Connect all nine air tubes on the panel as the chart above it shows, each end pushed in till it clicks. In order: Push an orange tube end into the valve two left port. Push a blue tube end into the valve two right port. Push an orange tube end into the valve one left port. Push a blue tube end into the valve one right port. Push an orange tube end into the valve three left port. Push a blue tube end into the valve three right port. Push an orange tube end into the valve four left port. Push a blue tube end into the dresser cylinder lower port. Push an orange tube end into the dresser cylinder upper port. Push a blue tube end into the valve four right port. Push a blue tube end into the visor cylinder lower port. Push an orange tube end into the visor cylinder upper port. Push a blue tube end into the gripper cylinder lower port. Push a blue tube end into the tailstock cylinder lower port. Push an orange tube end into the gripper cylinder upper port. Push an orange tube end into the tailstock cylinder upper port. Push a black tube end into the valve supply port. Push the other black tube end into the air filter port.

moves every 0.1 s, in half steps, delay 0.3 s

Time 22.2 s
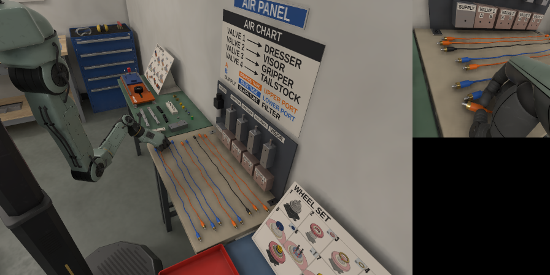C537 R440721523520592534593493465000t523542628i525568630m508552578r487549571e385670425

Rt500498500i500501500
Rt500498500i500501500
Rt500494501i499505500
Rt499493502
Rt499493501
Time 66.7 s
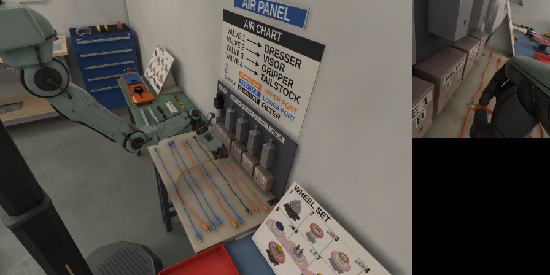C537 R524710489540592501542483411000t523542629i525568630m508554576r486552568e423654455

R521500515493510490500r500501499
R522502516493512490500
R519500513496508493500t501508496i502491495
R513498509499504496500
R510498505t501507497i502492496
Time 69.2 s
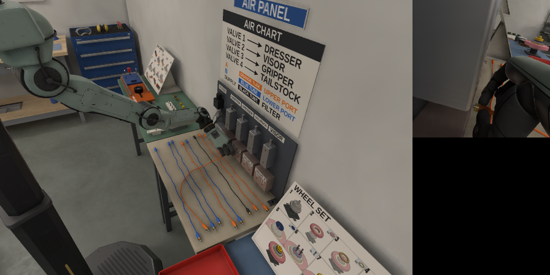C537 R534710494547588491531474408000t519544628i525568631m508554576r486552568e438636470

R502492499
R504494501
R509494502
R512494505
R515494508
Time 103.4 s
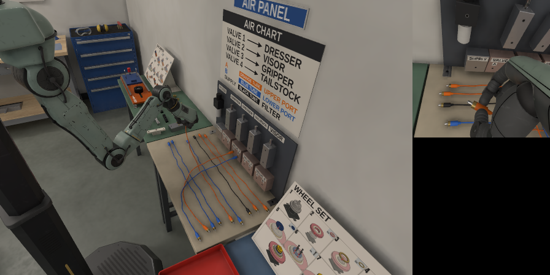C537 R476680520488594533599514496000t522543628i525569630m508554575r487552568e404665441

R531496486501530504500
R531502486501530504500
R532508488501532502500
R532514488501534502500
R531518491501532504500
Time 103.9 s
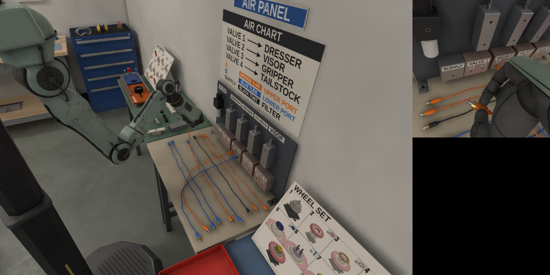C537 R485677516496593536591518464000t522543628i525569630m508554575r487552568e409662447

R527520494501532504500
R525522492501532502500
R525524494502532501500
R524526495502532501500
R524530495501534502500
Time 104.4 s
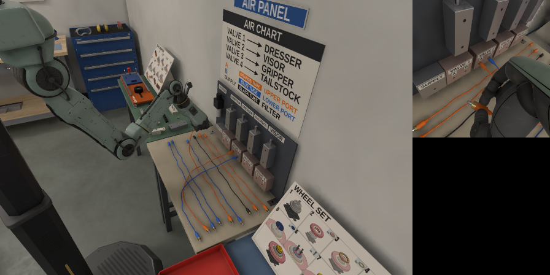C537 R494681514504593537575522437000t522543628i525569630m508554575r487552568e414659451

R522530497503534503500
R523534499503530503500
R527542500502526501500
R532552501502518499500
R532560503500508500500
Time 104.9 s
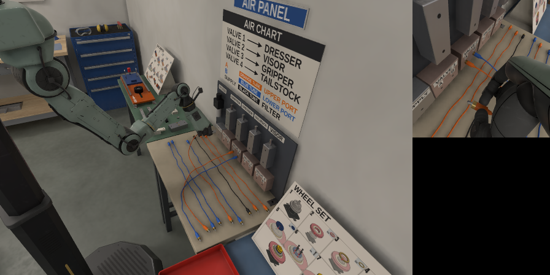C537 R501689513514592537551525418000t522543628i525569630m508554575r487552568e418656455

R531558505500502500500
R526554505
R520540504
R511526503
R504512501
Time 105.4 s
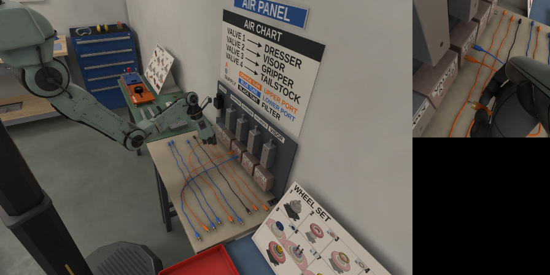C537 R509705513518592536541526413000t522543628i525569630m508554575r487552568e423653457

hold
R502500499
hold
Rt503506498
Rt503508497i501493496m500500501
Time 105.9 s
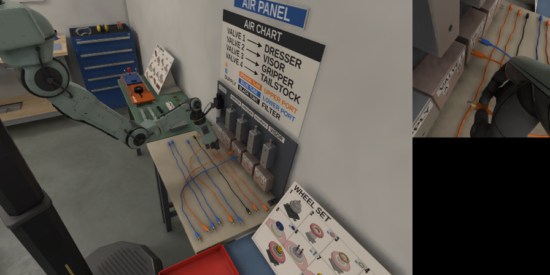C537 R512710514518592536541526413000t522543628i525569630m508554575r487552568e424652458

R506498505t503513494i502488493r500499501
R513498509t503516492i503485491
R521498513t503516492i503484491
R522498516r500500499
R519498513t504515493i503485492m500500499
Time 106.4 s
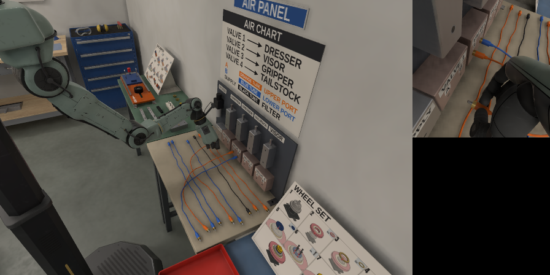C537 R513710515518592536541526413000t523544628i524569630m508554576r487551568e425651459

R515498508t503510495i500489494r500501499
R512500505t503506498i500493497r500501499
R509500503
R507500504
R507498504
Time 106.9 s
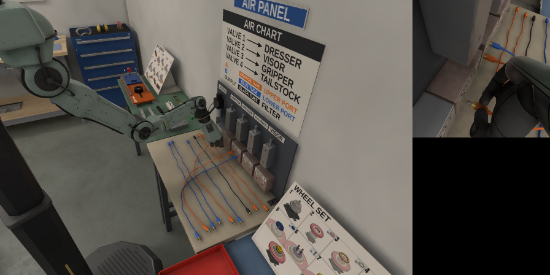C537 R518709518518592536541526413000t523544628i524568630m508554576r487552567e429647462

R509498503
R509500502
R509500503t502508496i502492495r500500501
R509500503t502510495i502490494
R514500504t502512494i502489493
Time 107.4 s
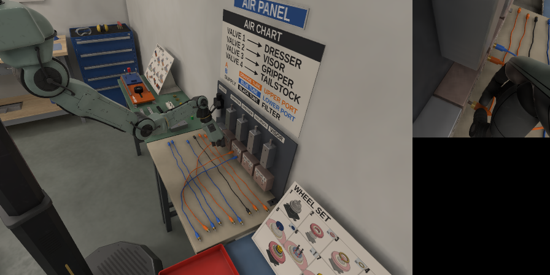C537 R520709518518592536541526413000t523543628i524568631m508554575r487552567e432644464

R517498507t503513494i503487492
R517498509t504514493i503486491
R520496511t505516492i503484490
R518496511
R511496509
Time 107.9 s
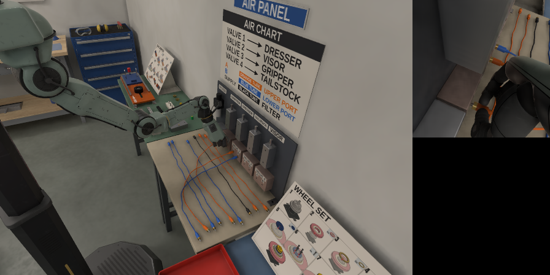C537 R522710518518592536541526413000t522544628i527568631m508554575r487552568e433643465

R506498506i503484491
R501498504
R501498504
hold
R504498505500498500500i501483489
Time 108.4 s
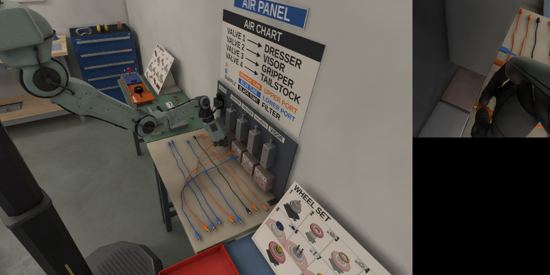C537 R522710519518592536541526413000t522544628i526568631m508554575r487552568e434642465

hold
R504498505t504513494i501486491
Rt502505498i502494497
Rt501500500i502500501
Rt501499500i502501500
Rt501499500i501501500
